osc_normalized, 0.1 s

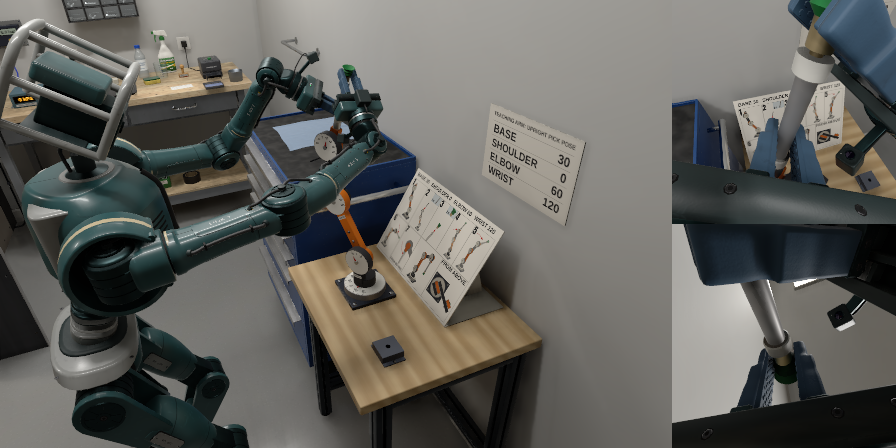R 644 93 616, 11 77 63, -99 3 14, 21. L 638 114 518, 79 -32 -52, -46 -88 -15, 14. Base. Camera 140 -966 904, 33 78 -52, 91 -42 -5

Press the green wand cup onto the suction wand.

[-0.001, 0.002, -0.013, 0.000, 0.000, 0.000, 0.77, 0.000, 0.000, 0.000, 0.000, 0.000, 0.000, 1.00, 0.000, 0.000, 0.000]
